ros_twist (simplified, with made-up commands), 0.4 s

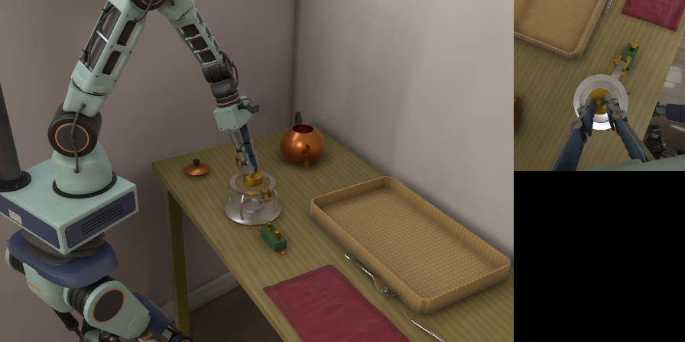R 427 -193 149, 7 -33 -94, -97 -25 1, 22. Base. Camera -641 -1032 935, 68 52 -51, 61 -79 1

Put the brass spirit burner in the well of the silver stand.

twist: {linear: {x: 0.002, y: 0.000, z: -0.144}, angular: {x: 0.00, y: 0.00, z: 0.00}}
gripper: {position: 0.000}
cmd_vel: {linear: {x: 0.000, y: 0.000}, angular: {z: 0.000}}
